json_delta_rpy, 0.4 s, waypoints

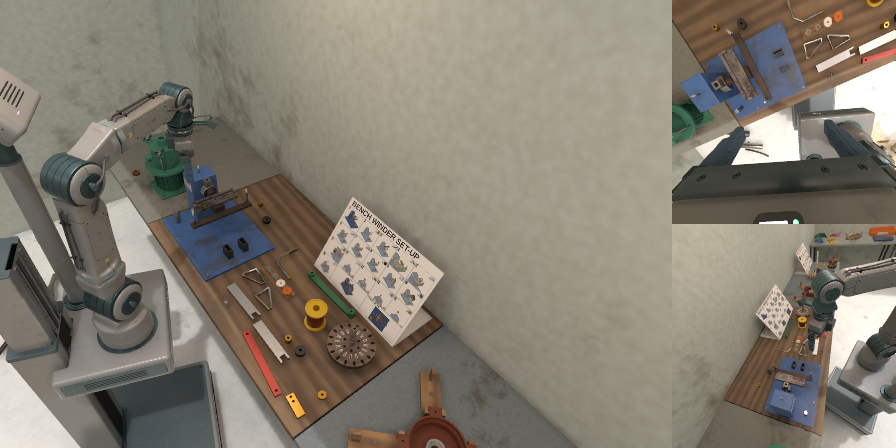R 305 277 1236, 0 0 -100, 0 -100 0, 110. Base. Camera 311 -853 2033, 30 67 -68, 94 -33 9

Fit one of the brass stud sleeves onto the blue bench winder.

{"arm": {"position": {"x": 6.2, "y": -15.6, "z": -6.1}, "grip": 0.62}}
